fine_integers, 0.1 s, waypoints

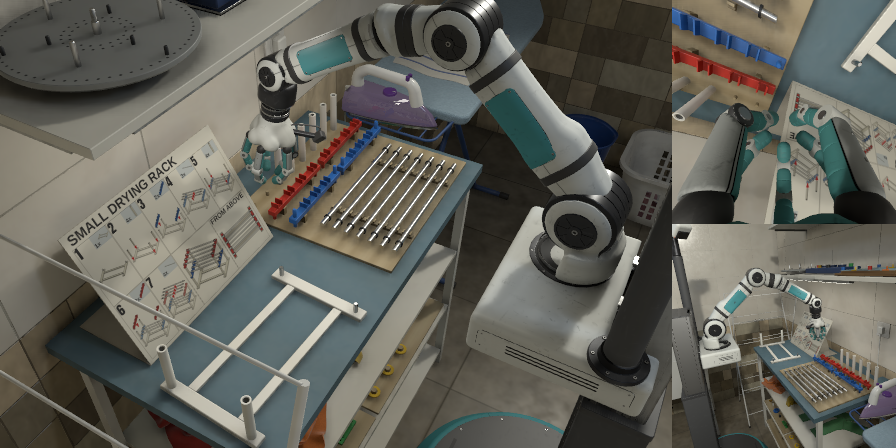R 716 -9 1034, 14 8 -99, 49 86 14, 33, tips 0 -24 146, 23 -7 146, 14 20 146, -15 20 146, -23 -8 147. Base. Camera -2 918 1921, 38 -64 -67, -86 -51 0
71599,-871,103413,7824,29212,1681,3259,0,-2414,14632,2300,-724,14601,1437,1958,14612,-1453,1968,14624,-2262,-768,14673,0,0,0

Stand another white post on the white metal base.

78411,-13304,101734,7229,29626,1100,3264,0,-2409,14635,2310,-778,14640,1437,1943,14615,-1476,1979,14628,-2347,-789,14612,-16,21,-6
